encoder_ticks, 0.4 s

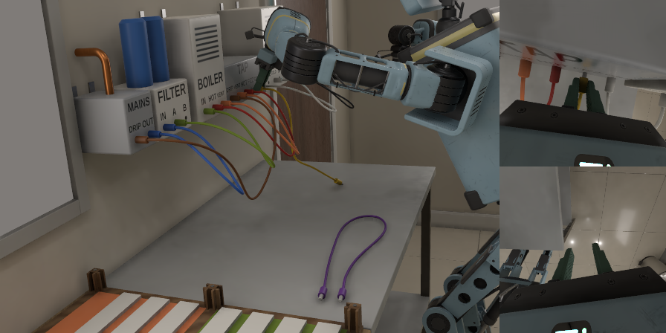R joints 138 77 -99 129 -77 96 -152, 367 -342 230, 0 1 -100, 43 -90 -1, 35. L joints 134 35 -86 91 80 -92 64, 615 195 345, 46 7 -89, 16 -99 0, 15. Torso joints 409. Base. Camera -355 1685 613, 55 -79 -28, -83 -55 -7
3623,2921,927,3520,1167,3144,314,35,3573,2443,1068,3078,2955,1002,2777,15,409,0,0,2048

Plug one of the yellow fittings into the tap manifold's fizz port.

3621,2917,925,3515,1166,3143,313,35,3565,2427,1066,3029,2943,1015,2748,0,409,0,0,2048
